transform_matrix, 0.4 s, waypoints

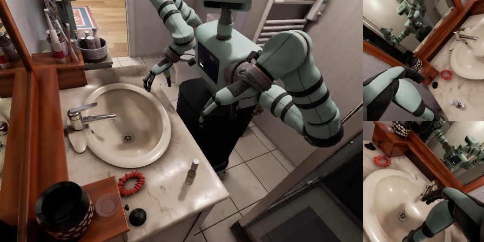R 399 86 173, -1 5 -100, 100 1 -1, 80, tips 13 -7 104, 20 83 105, 5 87 105. L 377 416 308, 0 0 -100, -100 6 0, 80, tips 13 7 104, 20 -83 105, 5 -86 105. Camera 651 661 632, -40 -58 -71, -89 44 14
right matrix: -0.013 1.000 -0.011 0.399 0.999 0.013 0.048 0.086 0.048 -0.010 -0.999 0.173; gripper: 0.080; thumb: 0.013 -0.007 0.104; index: 0.020 0.083 0.105; middle: 0.005 0.087 0.105
left matrix: -0.058 -0.998 -0.002 0.377 -0.998 0.058 -0.001 0.416 0.001 0.002 -1.000 0.308; gripper: 0.080; thumb: 0.013 0.007 0.104; index: 0.020 -0.083 0.105; middle: 0.005 -0.086 0.105

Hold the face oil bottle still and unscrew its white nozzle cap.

right matrix: -0.095 0.992 -0.087 0.407 0.943 0.117 0.312 0.150 0.319 -0.052 -0.946 0.149; gripper: 0.059; thumb: 0.013 0.004 0.105; index: 0.020 0.075 0.105; middle: 0.005 0.075 0.105
left matrix: -0.369 -0.929 -0.001 0.386 -0.929 0.369 -0.002 0.419 0.002 0.000 -1.000 0.276; gripper: 0.056; thumb: 0.013 -0.005 0.105; index: 0.020 -0.071 0.106; middle: 0.005 -0.073 0.105
